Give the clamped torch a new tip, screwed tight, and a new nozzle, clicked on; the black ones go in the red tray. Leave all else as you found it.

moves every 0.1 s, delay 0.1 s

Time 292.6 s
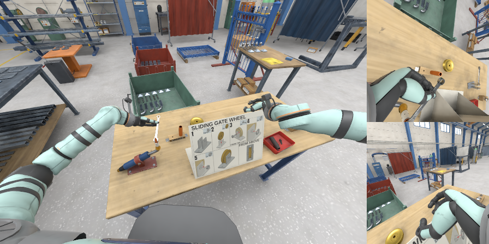C546 R569587356442562553568500573017t514519591i514560591m505536562e628540264 L466613355599515500513412455000t513466604i518456605m505457605e390592278 E503546

L508499497500507500500
L508499497500507500500i497513494
L508499498500508500500i495509496m498517489
L508500498500508500500
L508499497500507500500i496511495
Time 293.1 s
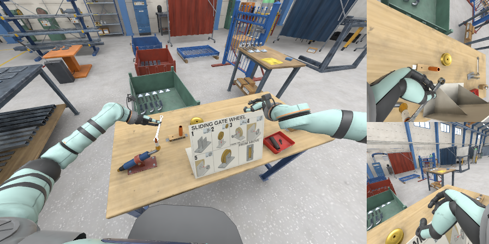C546 R569587356442562554568500573017t514519591i514560592m505536562e628540264 L469613355598514486506411454000t514467604i521456605m505458605e394592282 E503546

L508498497501507501500
L508499496501507501500
L509499496500507500500
L508499496500507500500
L508499496500507500500
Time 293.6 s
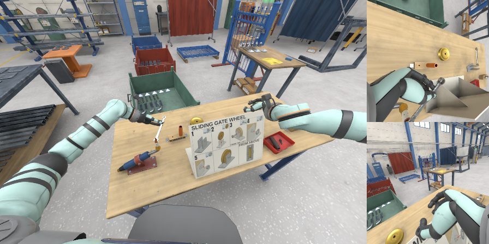C546 R569587356442562554568500573017t514519591i514560592m505536562e628540264 L472613354595515474501412453000t514467604i522456605m505458605e397591286 E503546

L508499496500507500500
L501498498500500500500
hold
hold
hold
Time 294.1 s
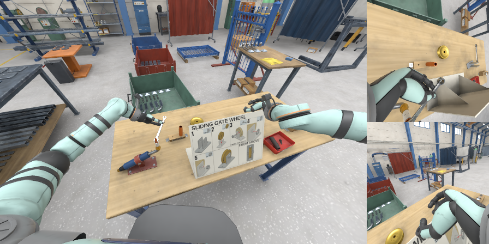C546 R569587356442562554568500573017t514519591i514560592m505536562e628540264 L472613354594515471499411454000t514467604i522456605m505458605e398590288 E503546

Lm498516489
Li495512494
hold
L503498496501499500500
L504498495501498500500
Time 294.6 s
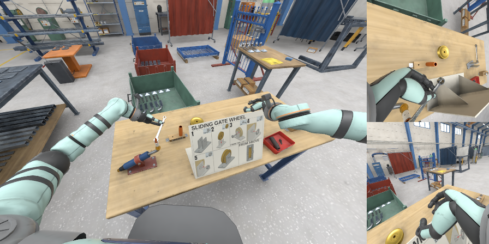C546 R569587356442562553568500573017t514519591i514560592m505536562e628540264 L472613354595515471500412453000t513467604i521456605m505458605e398590288 E503546

L504499496501498500500
L504499496
hold
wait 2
L505499496500502500500i496513493
L506499496500503500500
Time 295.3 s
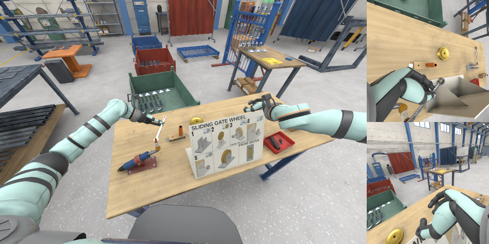C546 R569587356442562553568500573017t514519591i514560592m505536562e628540264 L472613354595515474501412453000t514467604i521456605m505458605e397591287 E503546

hold
Lt499469483i494511495m498515490
hold
hold
L506499496500502500500
